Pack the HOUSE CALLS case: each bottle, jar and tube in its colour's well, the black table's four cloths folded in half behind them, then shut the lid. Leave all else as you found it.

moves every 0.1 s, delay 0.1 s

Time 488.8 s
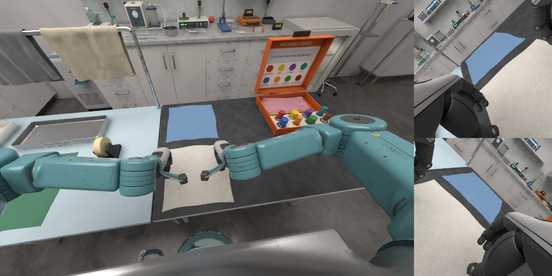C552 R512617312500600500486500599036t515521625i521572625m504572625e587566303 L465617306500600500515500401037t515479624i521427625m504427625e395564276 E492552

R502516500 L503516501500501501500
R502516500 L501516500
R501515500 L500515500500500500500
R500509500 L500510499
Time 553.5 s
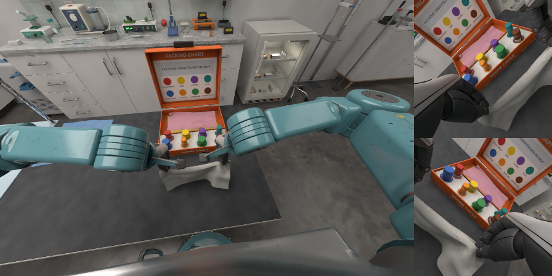C552 R513601304503597477487523596000t513550623i522561625m503562624e586552308 L467601296503597478514477404000t516443621i521431625m504433623e396551281 E492552

R499516513505500501500 L498516512505500501500
R498515513506500501500 L498515513506500501500
R499514512507500501500 L499514512507500501500
R498515511507500501500 L498515512507500501500
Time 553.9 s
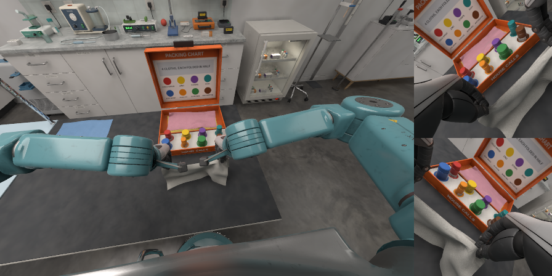C552 R512607309502599485486515598000t513550623i522561625m503562624e587555306 L466607301502599485514485402000t516443621i521431625m504433623e396553280 E492552

R499515512507500501500 L498515511507500501500
R498515511507500501500 L498515512507500500500
R499516511508500501500e500506498 L499516510508500500500
R499517508506500501500 L499517507506500501500
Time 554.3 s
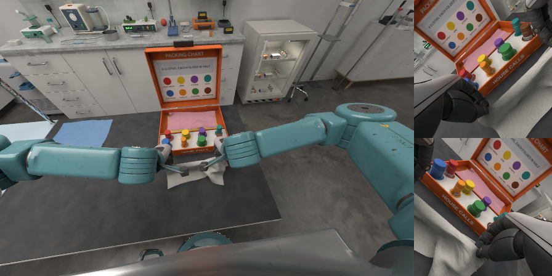C552 R511614314501600495486505599000t513550623i522561625m503562624e587559305 L466614307501600495514495401000t516443620i521431625m504433623e396557279 E492552

R499517504503500501500 L500518504503500501500
R500516502 L500516503
R500513501 L499513501501500500500
R500510500 L499509500
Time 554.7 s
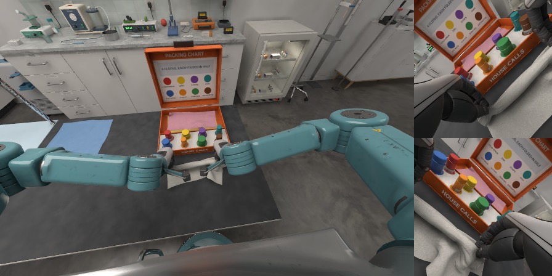C552 R511621316500600499486501599000t513550623i522561625m503562624e586562304 L465621308500600499514499401000t516443620i521431625m504433623e396561278 E492552

R500506500 L500506500
Le500498501
hold
R500500500501500500500
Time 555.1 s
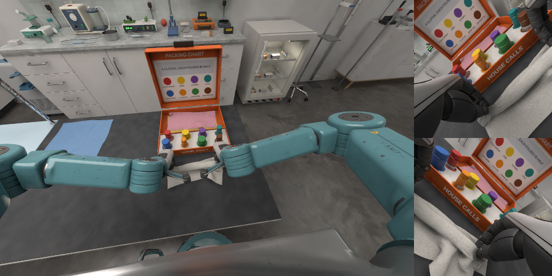C552 R511623317500600499486501599000t513550623i522561625m503562624e586564304 L465623309500600500514500401000t516443620i521431625m504433623e397563278 E492552

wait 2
Rt506527486m501494498
Rt504516492i498485494m501497499
Rt502492500i499498499m501503501
Rt502478501i499507500m501507501
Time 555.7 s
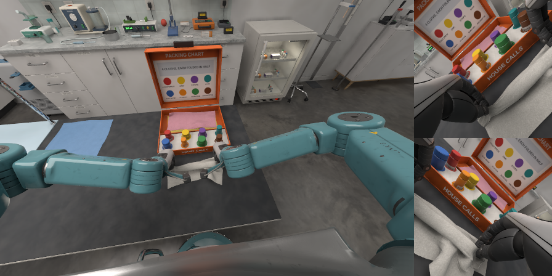C552 R511623317500600500486500599000t513550623i522561625m504562624e586564304 L465623309500600500514500401000t516443620i521431625m504433623e397562278 E492552

Rt503479501i499509501m500508502
Rt501479501i499509501m500505501
Rt500490500i500503500
hold
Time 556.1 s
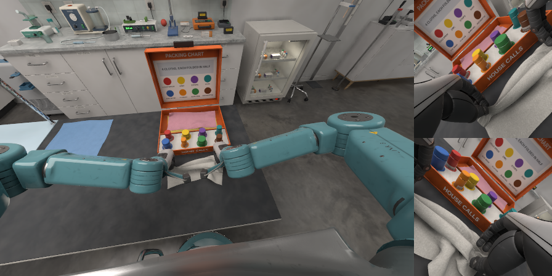C552 R511623317500600500486500599025t516529624i521569626m504569625e586564304 L465623309500600500514500401000t516443620i521431625m504433623e397562278 E492552

hold
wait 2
R500500501
R500500503
R500500504
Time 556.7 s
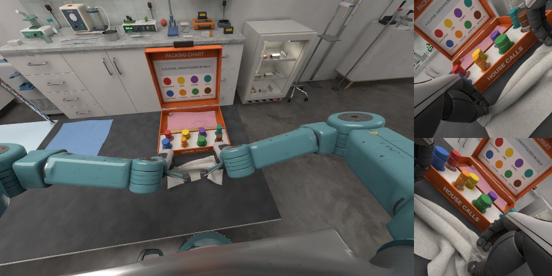C552 R511623317500600500486500599030t515524624i521569625m504570625e586564304 L465623309500600500514500401000t516443620i521431625m504433623e397562278 E492552

R500500504
R499500504
R499500504
R499500503
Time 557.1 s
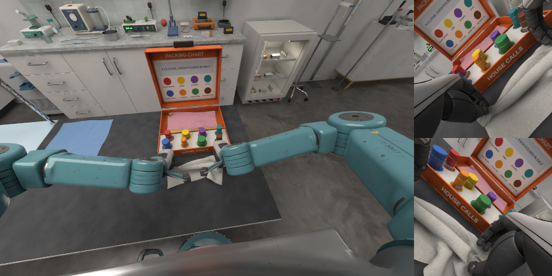C552 R511623318500600500486500599030t515524624i521569625m504570625e586564304 L465623309500600500514500401000t516443620i521431625m504433623e397562278 E492552

R500500503
R500500503
R500500503
hold
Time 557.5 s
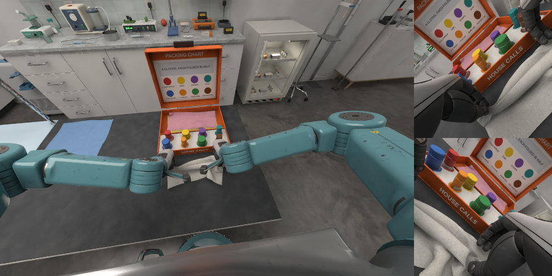C552 R511623320500600500486500599030t515524624i521569625m504570625e586563304 L465623309500600500514500401000t516443620i521431625m504433623e397562278 E492552

R500500501
hold
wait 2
R500499500499500500500t500505500i500495500m500495500
hold
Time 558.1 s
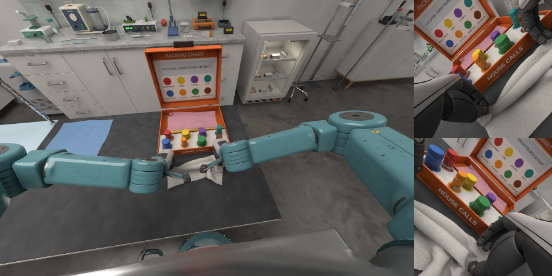C552 R511623320500600500486500599030t515524624i521569625m504570625e586563304 L465623309500600500514500401000t516443620i521431625m504433623e397562278 E492552

R500497500499500500500i500494500m500495500
R499496500498500500500t500504500i500496500m500495500
R499495501497500500500
R499494501496500500500i500497499m500499499
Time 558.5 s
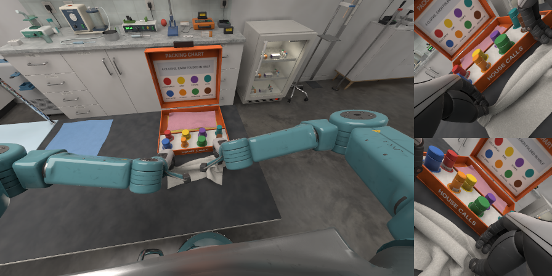C552 R511622320500600498486502599019t516529624i521563626m504564626e587563304 L465623309500600500514500401000t516443620i521431625m504433623e397562278 E492552

R499494500496500499500t500508498i500493498m500497499
R499494500496500499500t499500500i500499500m500499500e498492504
R498495500496500500500t500504499i500498500m500498500
R498497500496500500500t500498501i500504501m500501500
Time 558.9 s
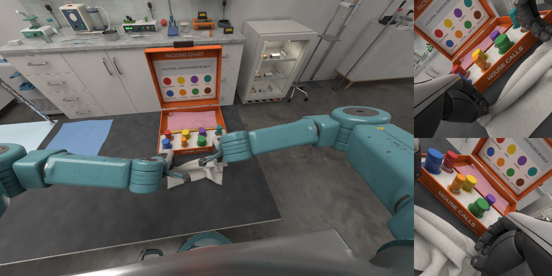C552 R510620320501600492486508599009t515535623i521558624m504560625e586560305 L465623309500600500514500401000t516443620i521431625m504433623e397562278 E492552

R498499499496500499500
R498500499496500499500t500498501
R498500500496500500500
R497500500496500500500
